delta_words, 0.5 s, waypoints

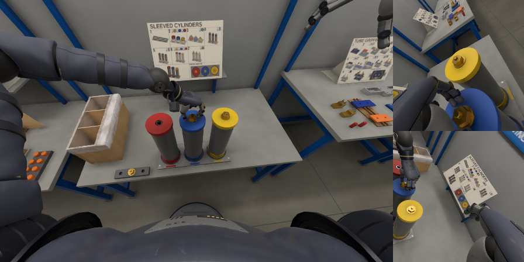R 359 137 380, 0 100 -1, -70 1 71, 96, tips 15 -32 111, 21 124 112, 4 125 112, -12 126 109, -30 121 88. L -17 433 381, 0 100 1, -92 0 -39, 42, tips 15 -18 124, 24 -75 125, 6 -76 125, -10 -40 65, -21 -39 59. Base. Head 0 55. Camera 1505, 0 82 57, 100 0 0

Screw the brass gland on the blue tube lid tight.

R right 0t500500500i500500500m500500500r500500500l500500500 L right 0 ccw 32 open 1t500500500m500500500r500499500l501500500 B500500500
